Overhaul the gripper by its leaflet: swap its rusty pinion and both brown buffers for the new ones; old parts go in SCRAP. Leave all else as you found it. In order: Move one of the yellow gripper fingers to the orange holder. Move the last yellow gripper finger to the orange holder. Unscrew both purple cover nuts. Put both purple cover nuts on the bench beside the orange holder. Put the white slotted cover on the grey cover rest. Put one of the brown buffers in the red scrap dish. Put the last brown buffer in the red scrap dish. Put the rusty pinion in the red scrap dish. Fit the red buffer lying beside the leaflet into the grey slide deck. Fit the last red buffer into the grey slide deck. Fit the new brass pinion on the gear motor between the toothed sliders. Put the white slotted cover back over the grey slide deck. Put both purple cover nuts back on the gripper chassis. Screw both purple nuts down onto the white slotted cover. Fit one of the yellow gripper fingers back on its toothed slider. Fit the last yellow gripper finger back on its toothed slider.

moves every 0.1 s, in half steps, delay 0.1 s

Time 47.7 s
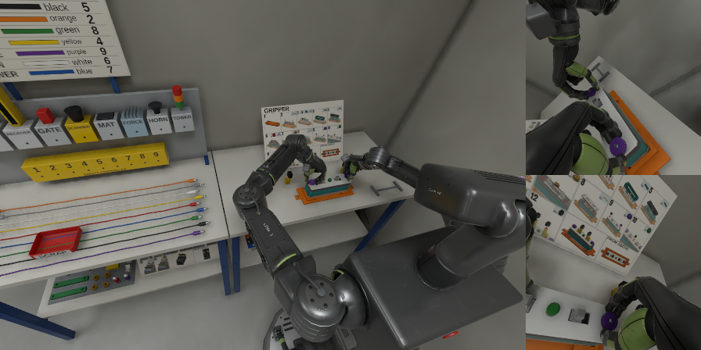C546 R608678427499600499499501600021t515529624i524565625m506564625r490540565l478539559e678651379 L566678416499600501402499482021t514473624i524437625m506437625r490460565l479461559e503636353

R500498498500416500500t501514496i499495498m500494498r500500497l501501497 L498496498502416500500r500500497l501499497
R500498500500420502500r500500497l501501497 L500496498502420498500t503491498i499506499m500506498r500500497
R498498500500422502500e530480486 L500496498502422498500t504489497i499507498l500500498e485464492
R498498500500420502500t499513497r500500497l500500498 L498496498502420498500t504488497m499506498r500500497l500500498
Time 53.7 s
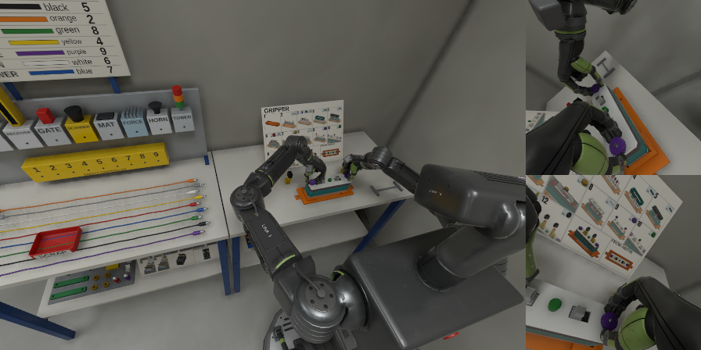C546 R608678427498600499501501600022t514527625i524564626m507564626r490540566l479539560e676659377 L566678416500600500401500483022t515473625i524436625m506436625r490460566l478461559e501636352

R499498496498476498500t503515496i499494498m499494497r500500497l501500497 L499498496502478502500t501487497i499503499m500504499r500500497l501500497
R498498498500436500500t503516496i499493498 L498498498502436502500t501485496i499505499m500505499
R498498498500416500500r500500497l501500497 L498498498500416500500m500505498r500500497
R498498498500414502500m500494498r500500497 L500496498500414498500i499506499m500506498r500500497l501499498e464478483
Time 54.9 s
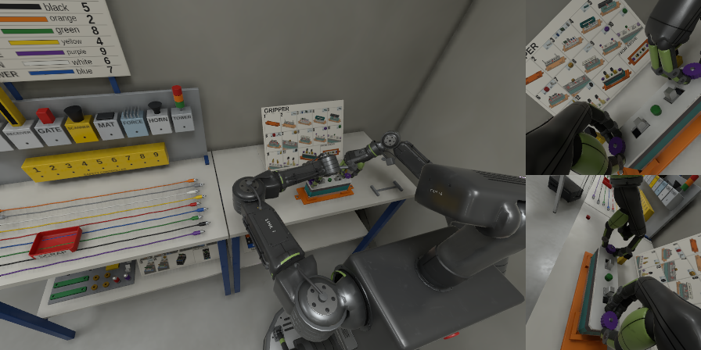C546 R608678427499600499400499499020t515529625i524564625m506563625r490541557l479540552e681652377 L566678416500600500519500402019t514471624i523437625m506437625r490460558l479459552e502629353

R497496495502424502500t500505499i499497499m500498499r500500499 L498496498500424502500t501495499i500502500m500502499
R499496496500472500500t500499500i500501500m500501500r501499500l500499501 L500496498500472502500t499500500i500499500m500499500r500501501l500501501
R499498496500532498500t500498500i500503500m500503500 L498496498500530502500t500502500i500497500m500497500r500501501
R501498496501582496500t500497500i500504500m500504500 L498498498498580502500t500502500i500496500m500497500
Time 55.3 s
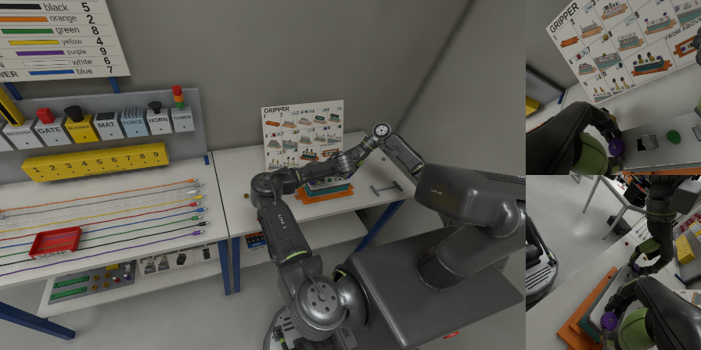C546 R607678427499600499408498460022t515527625i524565626m506563625r491541557l478540552e670649383 L566678416500600501555501417022t513473625i524436625m506435626r490460558l478459552e514629358

R501498496501602496500m500503500 L497498495498602500500i500498500e422496468
R500498498502604498500i500501500r500500502l501500501 L497498495500604500500
R498498498502596500500t500500499 L496498497500598500500t501500500m500499500r500500502l500500501e442496469
R498498498500588502500r499500505l500501504e518520476 L498498498498588500500i500499500r500500503l500500502
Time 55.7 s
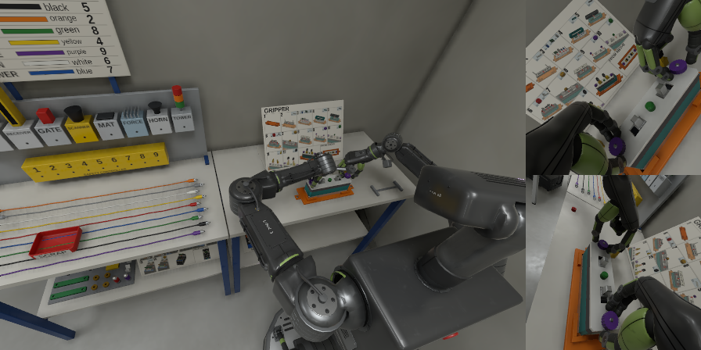C546 R608678427500600500405500532028t515525625i524568626m506567625r491540558l479540553e684652376 L566678415499600500486500401026t513474625i523434625m506433625r490460558l478460553e499629352

R498498498500584500500t500501500m500501501r499499504l500500504e492538485 L498498500498584498500r500500504
R500498498500582498500m501501500 L498500500498582498500t501500500r500501503l501502503
R498498498500582498500r500500502 L496500497500580498500r500499504l501502503
R499498496500582498500t500506500i500494500m500495500r500501504l500499503 L499498496500582498500t501494500i500504500m500505500r500499504l501501504
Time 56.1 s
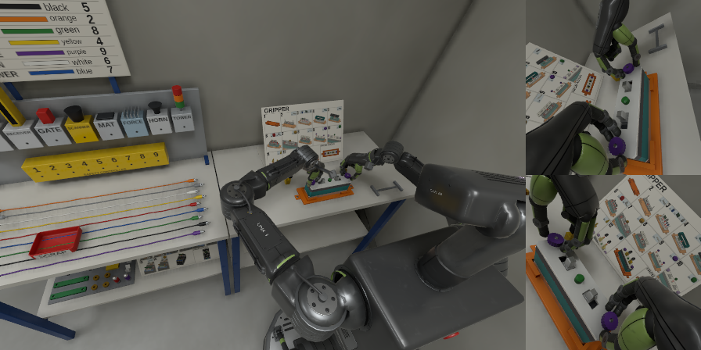C546 R608678427499600499442500581027t515526625i524568626m506567625r490539563l479540557e685657372 L566678416498600500430499428027t514474625i523433625m506432625r490461562l479461556e494629348

R499498496500584498500 L499498496498584500500
R498498498500586498500t500506499i499493499m500495500 L500498498498586500500t500494500i500504500m500506500l500499502e557536526
R498496498500564498500t501504499i499497499m500499499 L500500498500566498500t500498499i500501500m500502499
R499496496500530498500t502509497i499496498m500498498r500500498l501501498 Lt499492497i500502499m500503498r500500499l500499499
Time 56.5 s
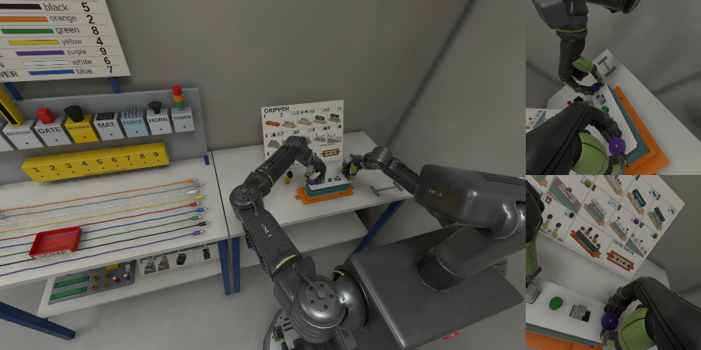C546 R608678427498600500499500600021t514528625i524563626m506564626r490540566l478539560e676660376 L566678416499600500402499481021t516472625i524436625m506436626r490460566l479461559e501635352

R499496496498484498500t503514496i499495498m500495497r500500497 L499498496502484500500t500486496i499504499m500504498r500500497l500500497
R498498498498442500500t503514496i499494498l501500497 L498498498502442502500t500485496i499505499m500505498
R500498498500418502500i499493498r500500497l501500497 L498496498500420500500i499505499m500506498r500500497l501500497
R500496498500416502500r500500497 L500496498500416498500r500500497
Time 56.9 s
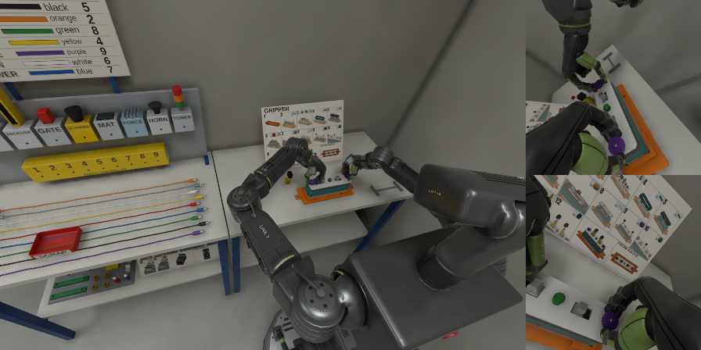C546 R608678427499600499478501598019t515529624i524564625m506564624r490540564l479539557e677660376 L566678416499600500408499461020t514470624i524436625m506436625r491460563l479461557e499636351

R498496500500420502500t501513497r500500497l500500498 L500496500502418500500l501499498e475462488
R498498500500420502500t500513497r500500497l500500498 L500496500502420500500t503487496i499505498r499500497l500500498
R498498498500418502500e514480500 L500496498502418498500
R498498498500416502500r500501497l500501498 L500496500500416498500r500500497l500500498
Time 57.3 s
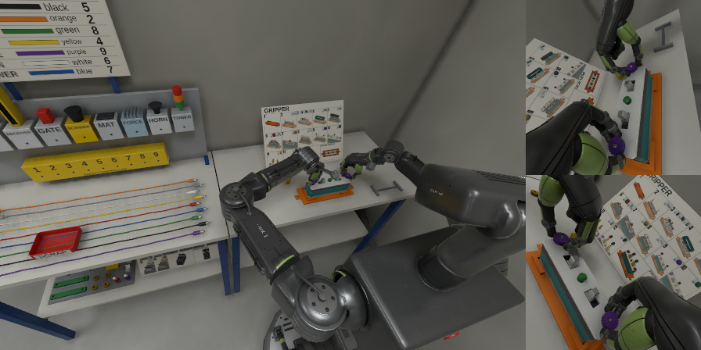C546 R608678427500600499426500567019t516529624i524563625m506563624r490540560l479540554e685656372 L566678415499600500447500415019t514471624i524436625m506436625r490460560l479460554e494630348

R498498498500410502500 L500496500500410500500e539486524
R498498498500402502500 L500496498500402500500
R496498497500394502500r500501498l500501498 L500496500500394500500r500499498l500499499
R496496497502390502500e428472548 L498496500500388500500e590498537
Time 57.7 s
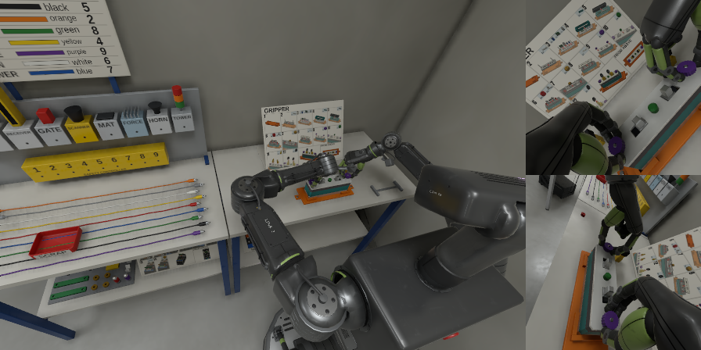C546 R608678427500600499400500504019t515529625i524563625m506564624r490541558l479540553e681654376 L566678415500600500513500401019t514471624i523436625m506436625r491460558l479460552e501628352

R497496495502414502500t500507498i499497499m500498499r500500499l500500499 L498494498502412502500t502493499i500502500m500503499r500499500
R497496495500458500500t500501500i500501500m500501500r500499501l500499501 L498494498500458502500t500499500i500499500m500499500r500501501l500501501
Rt500498500i500502500m500502500 Lt500502500i500497500m500498500
Rt500497500i500503500m500504500r500500501 Lm500497500
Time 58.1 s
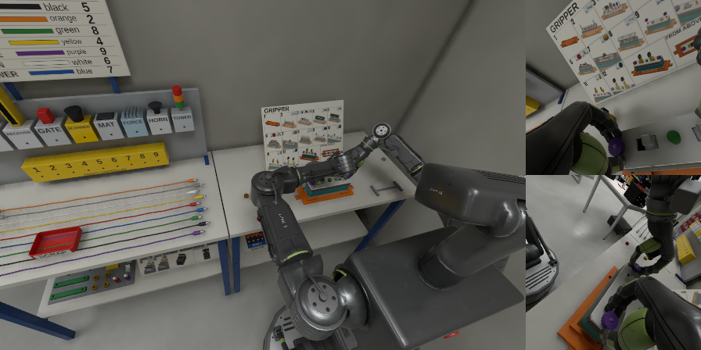C546 R608678427499600499410498456022t516528625i524564625m506564624r490541557l478540552e670649383 L566678416500600500559501419022t513473625i524436625m506435625r491460558l478460552e514628358

Rm500503500 Lm500498500
Rm500501500 Lt501500500i500501500
Rm500499500 Li500501500
R500498498500524500500 L498500498500524500500
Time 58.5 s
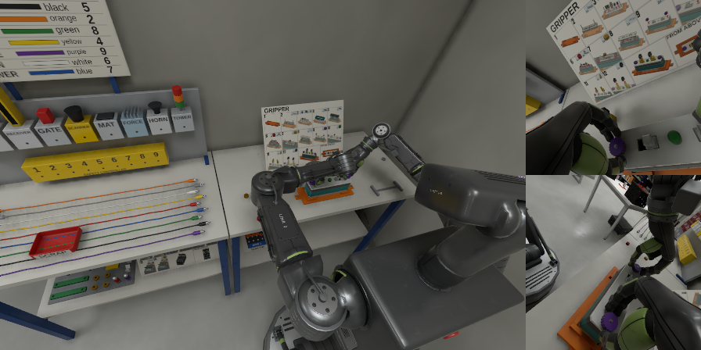C546 R608678427499600499410499457027t516525625i524567625m506567624r490541558l478540552e670649383 L566678416499600500559500419025t514474624i523434625m506433626r491460558l478460553e514628358

R502498500500568498500 L498500498500568500500
R502496498500598498500l501500501 L496498497500596500500m500499500e420498468
R501496496502606498500m500501501r500499504l501499504 L499498496500606500500
R498498498502602500500 L499498496502602500500e434496466
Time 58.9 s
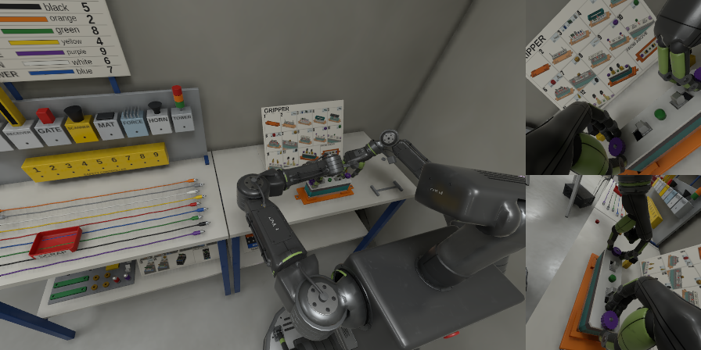C546 R608678427500600499400500508026t516525625i524567625m506566624r490541558l478540553e679652378 L566678416499600500510500401025t515474625i523435625m506433626r491460558l478460553e504627354

R498500498500592500500t499500500r500500504l500499503e524522475 L498498498500594498500r500500501
R498498498500584500500r500500503l500500502e496536485 L498496500500586498500i500499500r500500502l501500502
R498496498500582500500l500500502 L498498500500580498500
R499498496500578498500t500501500r500500502 L496502497498578500500r500500502
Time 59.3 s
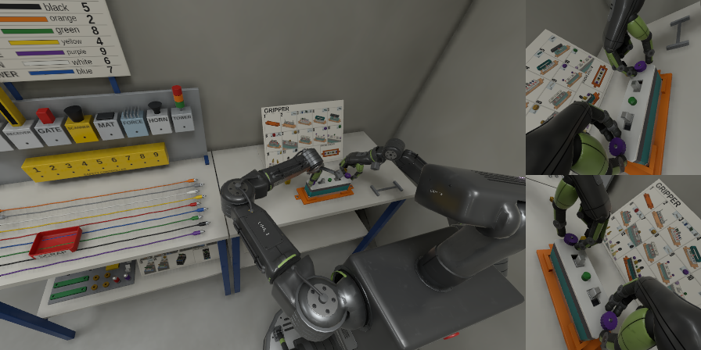C546 R608678427499600499428500569027t515525625i524567625m506567625r491540563l479539557e685656372 L566678416498600501445500417026t515474624i523434625m506432626r491460559l479460554e494627349

R498496498500578498500t500505500i499496500m500496500r499500503l500500502 L498498498500578498500t500496500i500502501m500504500r499500506l500501506
R498498498500580498500t500506500i499495500m500495500 L500498498500580498500t500494500i500503501m500506500
R499498496500584498500t500506500i500495500m500495500 L498498498500584500500i500504500l500500504
R499498496500574498500t501500500i500500499 L498498498500576500500t500500499i500506500m500501500
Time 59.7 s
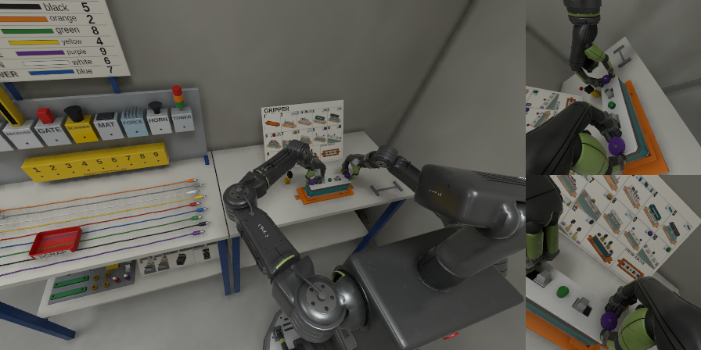C546 R608678427499600499479500598022t514528625i524565626m506564626r490540566l478539559e680659374 L566678416499600500408499462022t515472625i524435626m506435626r490460565l479462559e496632350

R498498498500542498500t502506498i499497499m500497499r500500499 L501498496500544500500t500495499i500504499m500503499
R498498498498502498500t503512496i499495498m500495497r500500497l501500498 L501498496500502500500t500490497i499505498m500505497r500499498l500500498
R499498496498458500500t502514496 L498498498502456500500t501484496i499506498m500507497r500500497
R498498498500426500500t502512497r500500497l501501497 L496498497502426500500t501483495l501500497
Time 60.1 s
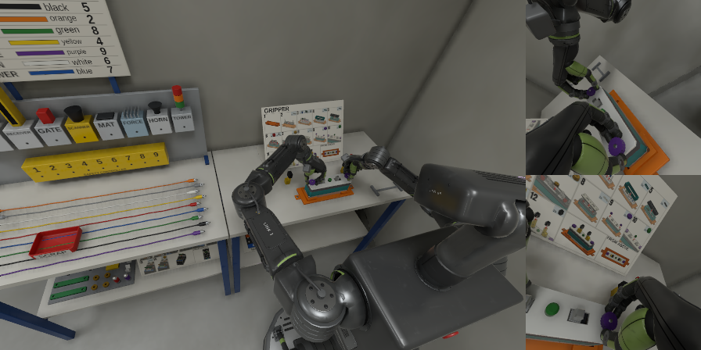C546 R608678427499600499498501600020t514528624i524564625m507563625r490540564l479539558e673661377 L566678416499600500402499481020t515472625i524437625m506437625r490460565l479461559e502635353

R498498498500416500500i499495499r500500497 L498496498502416500500t502485496r500500497
R498498500500418502500i499494499l501500498 L498496500500418498500r500500497l501499497
R498498500500420502500t500513497i499493499m499495499r500500497l500500498 L498496500500420498500
R498498498500420502500t500514496i499493498m499494498l500500498 L500496498502418498500i498507498r500499497l500500498
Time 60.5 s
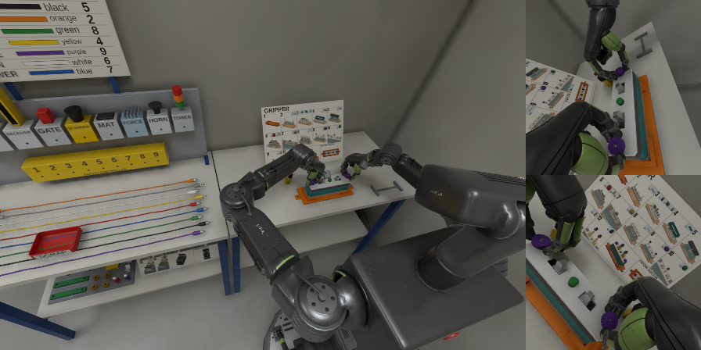C546 R608678427500600499448501585020t516529624i524564625m507563625r490540562l479540556e683658373 L566678416499600500425499433019t514471624i524437626m507436625r490460562l479461556e494630348

R498498498500418502500r500501497l500500498 L500496498502418498500l500500498e515474510
R498498498500414502500r500501497l500501498 L500496500500414500500
R498498498500402502500 L500496500500402500500t503486497r500499498l500499498
R498498498500392502500 L498496500500392498500
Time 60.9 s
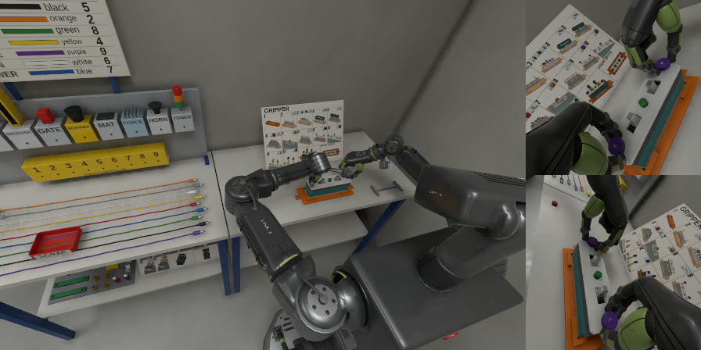C546 R608678427500600499405500531019t516529624i524564625m506563625r490541558l478540553e683656374 L566678416499600500487500401019t514471624i524437626m507436625r490459559l479460553e497625350

R499496496500388502500r500501499l500501498 L498496500500388498500e585498539
R497496495502402502500t500509498i499495499m500497499l500501499 L498496498500400500500t502490498i500504499m499504499
R499496496502444502500t500502500i500499500m500499500r500500501l500500501 L498496498502442502500t500497499i500501500m500501500
R499496496500496500500t500498500i500502500m500501500r500499501l500499501 L499496496500496502500t500501500i500498500m500498500r500500501l500500501
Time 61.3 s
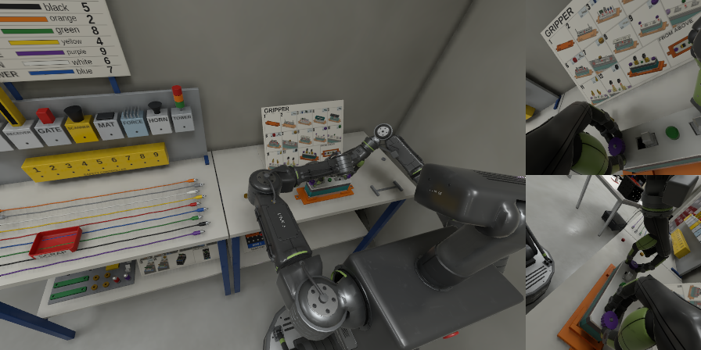C546 R608678427498600499409498459020t516529624i524564625m506563625r490541557l478542551e670652382 L566678416500600501557501418020t513472625i524438626m506437626r490459557l478459552e512625357

R499498496501554496500t500497500i500503500m500503500 L498496498498552500500t501503500i500495500m501496500
R500500498501594496500 L498498498498592500500t501503500m500496500e425496473
R500498498500606498500 L499498496500606502500i500497500
R500496498502604498500m500501500l501500501 L499498496500606500500
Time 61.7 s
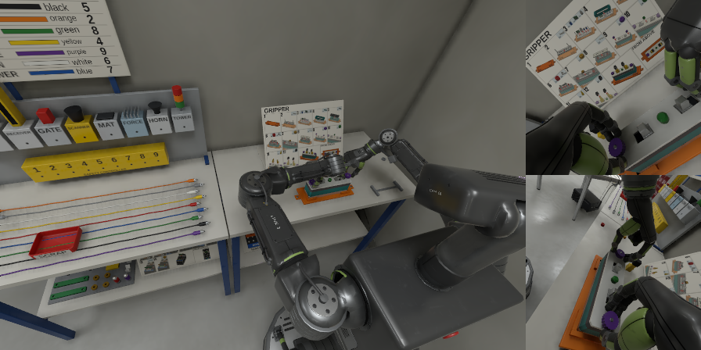C546 R608678427500600499400500502025t516526625i524567626m505566625r490540558l478541552e676654379 L566678416499600500517501401027t514475625i524433626m507433626r490459558l478459553e506625355

R498498498502594500500m500501500r500500503l501499504e529522470 L498500498498596500500t500499500i500499500r500501503l501501502e449494472
R498498498502584500500r500500504e505530481 L496500497500584500500t501499500r500502503l501502503
R498498498500580500500m501501500r500499504l500499504 L498498500500580498500r500502504l500501502
R498498498500578498500t499500500r500499503l500499503 L498500498498578498500t501499500r500501503l500500502
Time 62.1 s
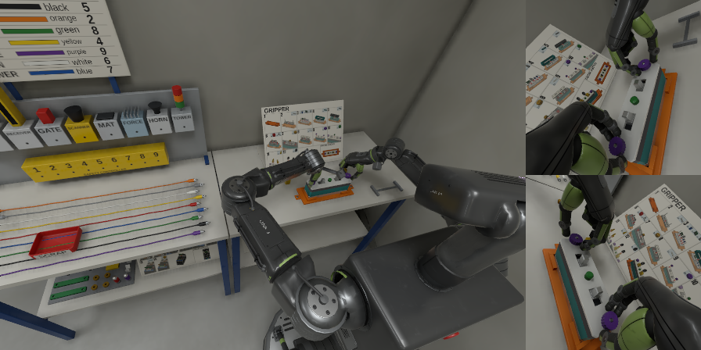C546 R608678427499600499424500565026t516526624i524567626m506567625r490540561l478540556e684658372 L566678415498600501450500413028t514475625i524432626m506432626r490460561l479461555e495624349

R498498498500578498500r500500502 L498498498498578498500l500500502
R498496498500580498500t499506500i500494500m500495500r500501504l501500502 L498498498498578498500t500493500i500506500m500506500r500499504l501500504
R498496498500582498500r500501503 L500498498500582500500r500499503e542552520
R499496496500582498500i499494500m500495500 L500498498500584500500t500494499i500507499m500506499e557556523
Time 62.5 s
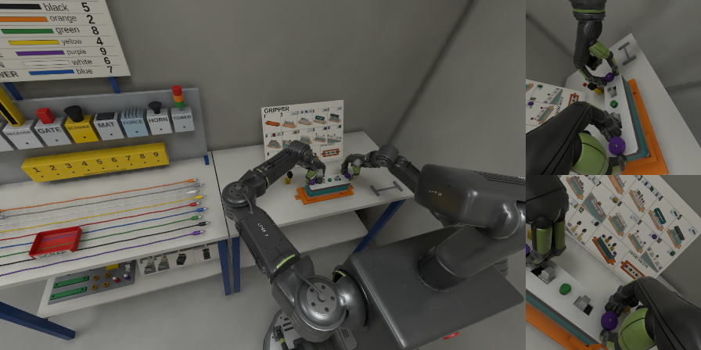C546 R608678427499600499473501596023t514528625i524565626m506565625r490540565l479539559e679661374 L566678416499600500410499456023t515472625i524435626m506434626r490460565l479461558e495630349

R499498496500556498500t502503499i499497499m500499499 L499500496500558500500i500503499m500502499
R498498498500520498500t503508497i499495498m500497498r500500499l500500499 L499500496500520500500t500490497i499504499m500503498r500500499l500500499
R498498498500474498500t504514496i499494498m500495498r500500497l500500497 L499498496502474500500t501485495i499506498m500505497r500500497l500500497
R498498498500434500500t503512497i499495498m500497499 L498498498502434500500t501484495m500507497
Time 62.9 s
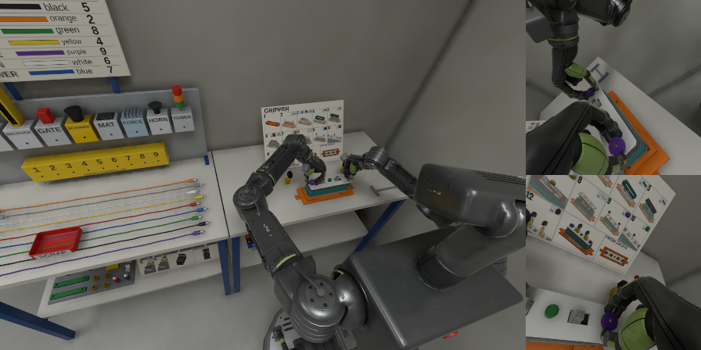C546 R608678427499600499503501600021t514528624i524563626m506563625r490540566l479539559e671663377 L566678416499600500401499485021t515472625i524436626m506436626r490460566l479461559e503637353

R498498498500416502500r500500497 L498498498500418500500t501485496i499507498r500500497l501500497
R498498498500416502500m500497499r500500497l501501498 L500496500500418500500t503486496r500500497l501499498e466472483
R498498498500420502500t501512497i499493498m500496498l501501498 L500496500502418498500r500500497l501499498
R498498498500420502500t501513497i499492498m500495498r500500497l501501498 L498496498502418498500r500500497l500500498e490468497
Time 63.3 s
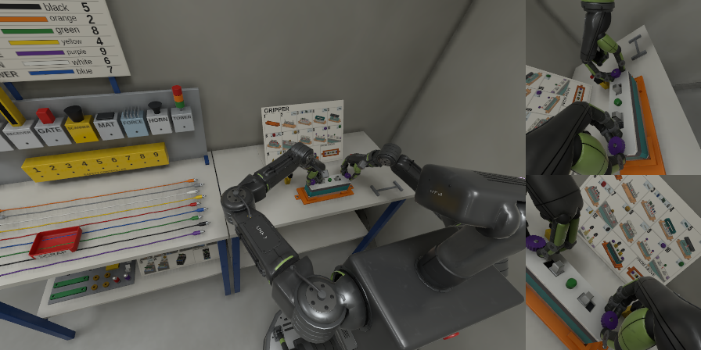C546 R608678427500600499452500588020t515529624i524564625m506563625r490540562l479539556e681660373 L566678416499600500421499438019t514471624i524437625m507436625r490460562l479461556e495634348

R498498498500418502500t501514496r500500497l500500498 L498496498500416498500m499506498r500500497l500500498
R498498498500414502500l500500498 L500496500500414498500
R498498498500404502500r500501497l500500498 L500496500500404500500r500499497l500499498
R498498498500394502500l500501498 L500496500500394500500e565488536
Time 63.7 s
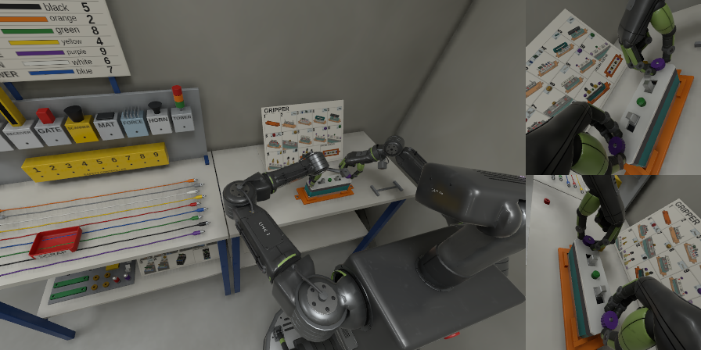C546 R608678427499600499407500536020t514529624i525564626m506563625r490540559l479540553e683657373 L566678415500600500481500402019t514471624i524437626m506437625r490460559l479460553e496630349

R499496496500390502500 L500496500502388500500
R497496495500392502500t501511498i499493499m500496499 L498496498502392500500t503488497i499505498m500504498l500499499
R497496495500430502500t501504499i499498499m500498499 L498496498500430500500t501495499i500501499m500501499l500499500
R499496496502474500500t500499500i500501500m500501500r500500501l500499501 Lt500501500i500499500m500499500r500500501l500500501
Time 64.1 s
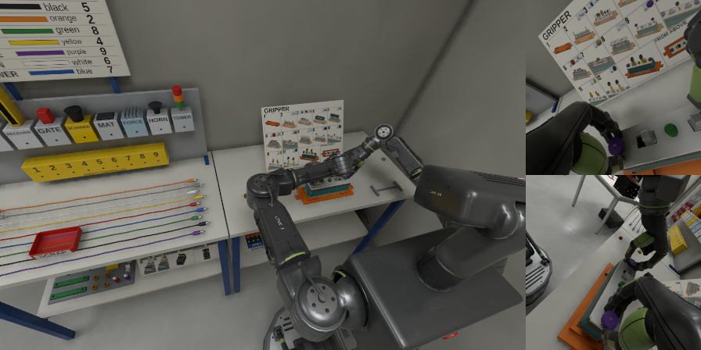C546 R608678427499600498408498460020t514528624i525564626m506563625r491541557l479541551e670653382 L566678416500600501555501416019t514471624i524437625m506436625r491459557l479459552e511629357

Rt500498500i500504500m500504500 Lt501503500i500496500m500497500l500501501
Rt500498500 Lm500497500
Li500497500
Li500497500r500500501l500500501
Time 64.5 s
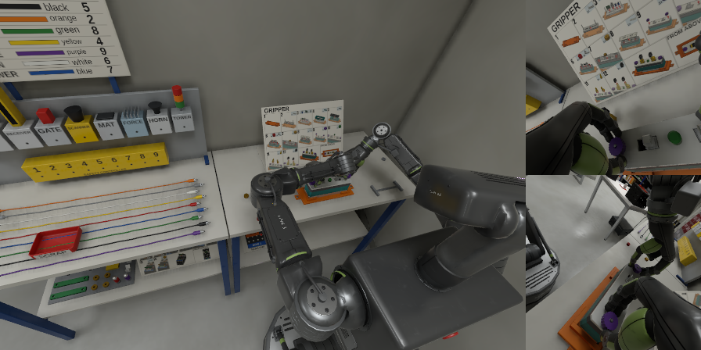C546 R608678427499600499410499456025t514526625i525567626m506566625r491541558l478540552e668652383 L566678416499600501559501419025t514474624i524435625m506434625r491459558l478459552e514629358

Ri500501500r500499501l501500501 Li500498500m500499500r500502503l501501504
Rr500498503l501499504 Lr500501506l500501503
Ri499500500r500499506l500499503 Ll500500503
R496496497t501500500m500501500 Lt501499500l500500503
Rl500500502 Lr500500502l500500502
